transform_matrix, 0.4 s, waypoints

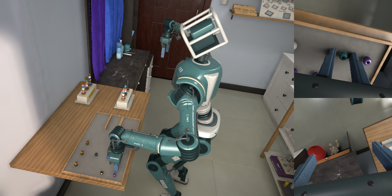R 302 -291 300, 0 0 -100, 0 100 0, 110. L 267 528 20, -1 0 -100, -19 98 0, 28. Base. Camera -13 1121 883, 23 -79 -57, -94 -34 10
right matrix: -1.000 0.000 -0.004 0.302 0.000 1.000 0.004 -0.291 0.004 0.004 -1.000 0.300; gripper: 0.110
left matrix: -0.982 -0.186 -0.008 0.267 -0.186 0.982 0.000 0.528 0.008 0.002 -1.000 0.020; gripper: 0.028
base: 0.000 0.000 0.000

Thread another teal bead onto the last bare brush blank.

left matrix: -0.982 -0.186 -0.005 0.267 -0.186 0.982 -0.008 0.528 0.007 -0.007 -1.000 0.020; gripper: 0.012
